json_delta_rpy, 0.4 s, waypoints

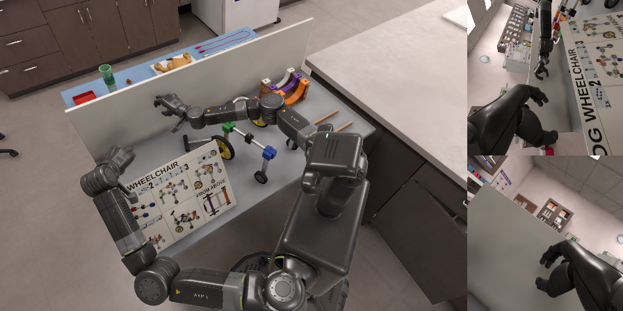R 755 -309 230, 67 -14 -73, 70 -19 68, 26, tips 15 26 124, 23 67 125, 6 67 125, -10 41 66, -21 39 60. L 648 60 338, 56 -14 -82, 7 99 -13, 60, tips 15 -9 124, 24 -84 125, 6 -84 125, -10 -40 66, -22 -39 59. Base. Camera 82 417 1179, 23 -54 -81, -90 -43 3

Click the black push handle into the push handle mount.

{"right": {"position": {"x": -48.3, "y": -38.5, "z": -75.9}, "rotation": {"roll": 2.6, "pitch": 17.9, "yaw": -18.5}, "thumb": {"thumb_x": 0.1, "thumb_y": -0.1, "thumb_z": 0.0}, "index": {"index_x": 0.0, "index_y": -0.8, "index_z": 0.5}, "middle": {"middle_x": -0.2, "middle_y": 0.4, "middle_z": 0.5}, "ring": {"ring_x": -0.1, "ring_y": 0.3, "ring_z": -0.6}, "little": {"little_x": 0.3, "little_y": 0.0, "little_z": 0.1}}, "left": {"position": {"x": 0.0, "y": 0.1, "z": -0.1}, "rotation": {"roll": -0.1, "pitch": 0.0, "yaw": 0.0}, "grip": 0.64, "thumb": {"thumb_x": -0.2, "thumb_y": 0.5, "thumb_z": 0.0}, "index": {"index_x": 0.1, "index_y": -0.3, "index_z": 0.0}, "middle": {"middle_x": 0.0, "middle_y": 0.2, "middle_z": 0.0}, "ring": {"ring_x": 0.0, "ring_y": 0.1, "ring_z": 0.0}, "little": {"little_x": 0.5, "little_y": 0.3, "little_z": -0.4}}}
